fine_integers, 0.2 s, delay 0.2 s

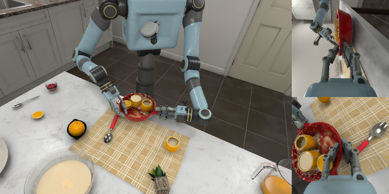R 424 -240 813, 56 43 -71, 37 -89 -24, 6. L 446 -77 823, -48 -87 -12, 6 10 -99, 10. Camera 1028 -346 1454, -72 25 -65, 27 96 7
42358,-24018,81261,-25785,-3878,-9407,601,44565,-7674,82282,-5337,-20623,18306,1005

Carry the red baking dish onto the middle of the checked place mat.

46902,-24633,81989,-25427,-4936,-9175,0,47405,-7923,82754,-4493,-21204,19022,0
